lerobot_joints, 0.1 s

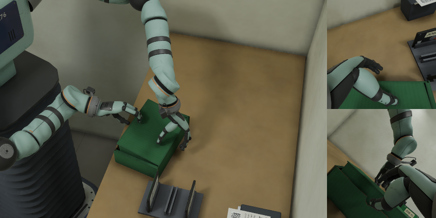R joints 48 5 -85 89 -10 -85 122, 411 162 86, 57 30 -76, 73 23 64, 39, tips 11 13 104, 19 66 106, 3 65 105. L joints 74 47 -90 80 -124 58 -90, 557 157 72, -12 -51 -85, -71 -55 44, 68, tips 12 0 105, 18 -81 106, 4 -80 106. Torso joints 324. Base. Camera 1003 -580 1211, -36 56 -75, 84 54 0
{"right_j1.pos": 48.2, "right_j2.pos": 5.4, "right_j3.pos": -85.0, "right_j4.pos": 89.0, "right_j5.pos": -10.3, "right_j6.pos": -84.7, "right_j7.pos": 122.0, "right_grip.pos": 49, "right_thumb_x.pos": 11.2, "right_thumb_y.pos": 13.4, "right_thumb_z.pos": 103.7, "right_index_x.pos": 18.6, "right_index_y.pos": 65.9, "right_index_z.pos": 106.4, "right_middle_x.pos": 3.3, "right_middle_y.pos": 64.5, "right_middle_z.pos": 105.2, "left_j1.pos": 74.1, "left_j2.pos": 46.7, "left_j3.pos": -90.4, "left_j4.pos": 79.9, "left_j5.pos": -123.8, "left_j6.pos": 57.5, "left_j7.pos": -89.9, "left_grip.pos": 85, "left_thumb_x.pos": 12.4, "left_thumb_y.pos": 0.2, "left_thumb_z.pos": 104.8, "left_index_x.pos": 17.6, "left_index_y.pos": -81.1, "left_index_z.pos": 105.8, "left_middle_x.pos": 3.6, "left_middle_y.pos": -79.9, "left_middle_z.pos": 105.5, "t1.pos": 324.3, "forward.pos": 0.0, "left.pos": 0.0, "turn_left.pos": 0.0}

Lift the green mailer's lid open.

{"right_j1.pos": 49.5, "right_j2.pos": 5.1, "right_j3.pos": -86.0, "right_j4.pos": 86.7, "right_j5.pos": -10.1, "right_j6.pos": -83.5, "right_j7.pos": 123.8, "right_grip.pos": 47, "right_thumb_x.pos": 12.2, "right_thumb_y.pos": 14.3, "right_thumb_z.pos": 104.7, "right_index_x.pos": 18.3, "right_index_y.pos": 64.6, "right_index_z.pos": 105.8, "right_middle_x.pos": 2.7, "right_middle_y.pos": 64.4, "right_middle_z.pos": 105.7, "left_j1.pos": 74.0, "left_j2.pos": 46.7, "left_j3.pos": -90.4, "left_j4.pos": 79.9, "left_j5.pos": -123.8, "left_j6.pos": 57.5, "left_j7.pos": -89.8, "left_grip.pos": 87, "left_thumb_x.pos": 12.5, "left_thumb_y.pos": 2.4, "left_thumb_z.pos": 104.3, "left_index_x.pos": 17.6, "left_index_y.pos": -80.9, "left_index_z.pos": 105.4, "left_middle_x.pos": 3.6, "left_middle_y.pos": -80.2, "left_middle_z.pos": 105.5, "t1.pos": 324.5, "forward.pos": 0.1, "left.pos": 0.0, "turn_left.pos": 0.0}
